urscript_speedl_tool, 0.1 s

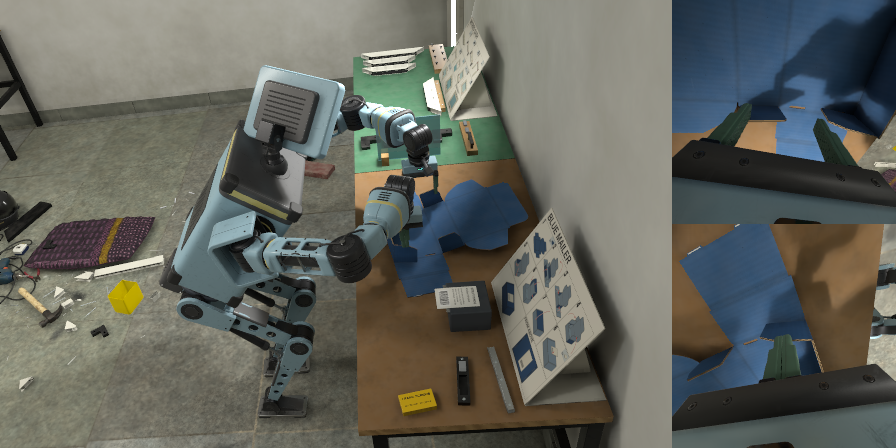R 57 1243 1422, 1 100 1, -100 1 1, 0. L 131 1237 1664, 1 100 -1, -100 1 -3, 86. Base. Camera 1326, -8 63 78, 99 12 0

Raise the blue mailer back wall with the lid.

speedl(in_tool([0.000, 0.000, 0.000, 0.00, 0.00, 0.00]), a=5) # right
rq_move(243) # right
speedl(in_tool([0.002, 0.092, 0.009, 0.00, 0.00, 0.00]), a=5) # left
rq_move(75) # left
set_base([0.000, 0.000, 0.00])
